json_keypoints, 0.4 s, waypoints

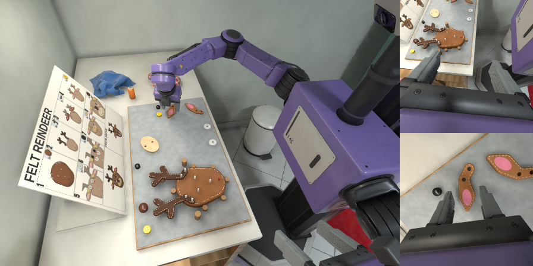R 511 -340 47, -10 -30 -95, -95 30 1, 49. L 303 254 239, 17 -82 -55, -98 -9 -18, 94. Base. Camera 539 332 661, -15 -63 -76, -98 17 6
{"right": {"points": [522.8, -304.4, 161.5, 543.7, -350.2, 47.2, 478.0, -329.5, 47.7]}, "left": {"points": [281.9, 351.4, 305.7, 246.7, 248.7, 229.1, 358.4, 258.4, 249.7]}, "base": [0.0, 0.0, 0.000]}

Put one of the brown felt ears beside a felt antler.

{"right": {"points": [522.6, -304.5, 152.3, 544.0, -350.6, 38.3, 478.3, -330.1, 38.5]}, "left": {"points": [281.8, 351.5, 305.6, 246.7, 248.9, 229.0, 358.4, 258.6, 249.6]}}
